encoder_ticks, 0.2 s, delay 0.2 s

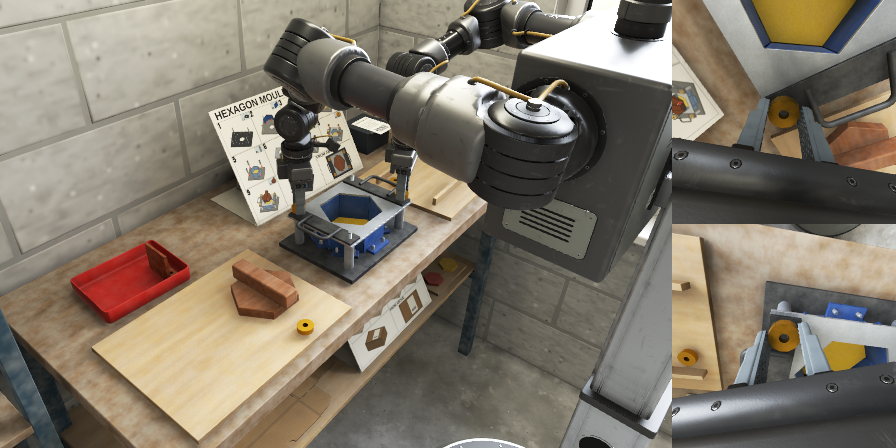R joints 88 17 -109 102 -72 -6 149, 479 -128 121, 0 0 -100, -42 91 0, 32. L joints 95 -2 -132 62 -53 22 -145, 615 82 120, 0 0 -100, -81 58 0, 33. Torso joints 862. Camera -144 808 786, 55 -62 -57, -74 -67 1
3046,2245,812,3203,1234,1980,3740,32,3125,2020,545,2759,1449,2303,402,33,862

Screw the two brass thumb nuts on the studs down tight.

3034,2247,828,3202,1220,1970,3869,43,3136,2010,510,2766,1479,2322,293,43,863
